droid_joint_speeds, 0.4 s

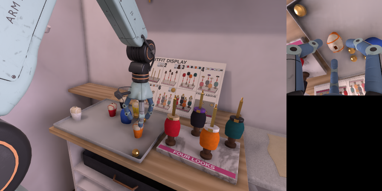R joints 23 18 114 3 43 -41, 394 -166 84, 0 0 -100, 96 27 0, 57, tips 0 -37 147, 32 19 146, -32 18 147. Torso joints 304. Base. Camera -143 -244 385, 93 11 -36, 13 -99 3

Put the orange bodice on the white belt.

[0.00, 0.13, 0.04, 0.01, -0.17, -0.01, 0.68, 0.000, 0.014, -0.003, -0.017, -0.011, -0.003, 0.017, -0.011, -0.003, 0.000, 0.000, 0.000, 0.000]
